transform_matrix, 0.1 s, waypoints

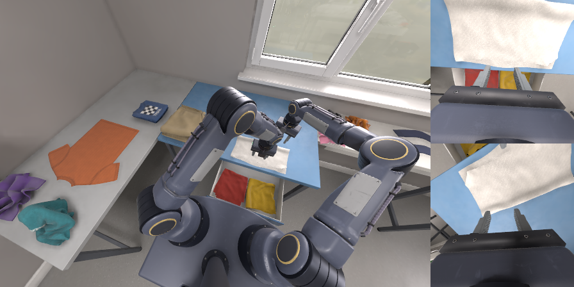R 595 -171 912, 0 0 -100, 34 94 0, 52. L 477 -84 873, 12 -1 -99, -3 -100 0, 52. Base. Camera 41 21 1555, 53 18 -83, 32 -95 0
right matrix: -0.940 0.342 -0.001 0.595 0.342 0.940 0.004 -0.171 0.002 0.004 -1.000 0.912; gripper: 0.052
left matrix: 0.992 -0.032 0.121 0.477 -0.032 -0.999 -0.007 -0.084 0.121 0.003 -0.993 0.873; gripper: 0.052
base: 0.000 0.000 0.000

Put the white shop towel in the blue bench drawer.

right matrix: -0.973 0.230 -0.015 0.607 0.230 0.973 0.006 -0.145 0.016 0.002 -1.000 0.892
left matrix: 0.992 -0.035 0.117 0.478 -0.035 -0.999 0.000 -0.088 0.117 -0.004 -0.993 0.865
